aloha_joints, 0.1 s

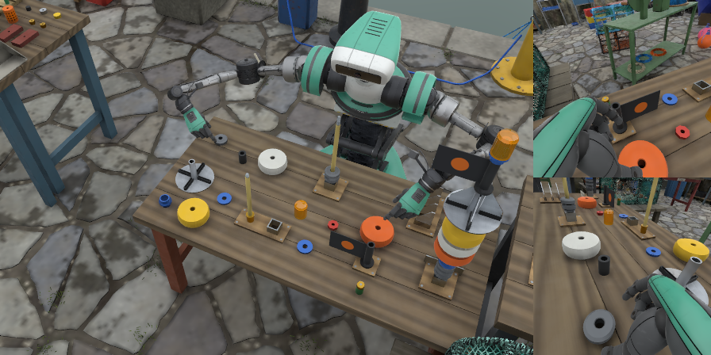R joints 37 74 5 58 114 -107 -58, 445 -547 65, -34 35 -87, 71 71 1, 50, tips 15 2 125, 15 92 125, 6 43 74, -10 41 66, -22 39 60. L joints 85 77 -43 109 95 -61 34, 607 256 183, -4 -48 -88, -100 9 0, 46, tips 15 -5 125, 15 -88 125, 6 -44 74, -10 -40 66, -21 -39 59. Torso joints 31. Base. Camera 1692 352 1523, -58 -30 -76, -44 90 -2
[1.482, 1.340, -0.753, 1.909, 1.655, -1.072, 0.586, 0.48, 0.015, -0.005, 0.125, 0.015, -0.088, 0.125, 0.006, -0.044, 0.074, -0.010, -0.040, 0.066, -0.021, -0.039, 0.059, 0.653, 1.296, 0.082, 1.020, 1.995, -1.865, -1.013, 0.52, 0.015, 0.002, 0.125, 0.015, 0.092, 0.125, 0.006, 0.043, 0.074, -0.010, 0.041, 0.066, -0.022, 0.039, 0.060, 0.031, 0.000, 0.000, 0.000]

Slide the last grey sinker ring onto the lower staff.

[1.482, 1.340, -0.753, 1.910, 1.654, -1.072, 0.586, 0.47, 0.015, -0.006, 0.125, 0.015, -0.087, 0.125, 0.006, -0.044, 0.074, -0.010, -0.040, 0.066, -0.021, -0.039, 0.059, 0.599, 1.297, 0.118, 1.040, 2.005, -1.851, -1.014, 0.53, 0.015, 0.002, 0.124, 0.015, 0.091, 0.125, 0.006, 0.044, 0.074, -0.010, 0.041, 0.065, -0.021, 0.039, 0.060, 0.031, 0.000, 0.000, 0.000]
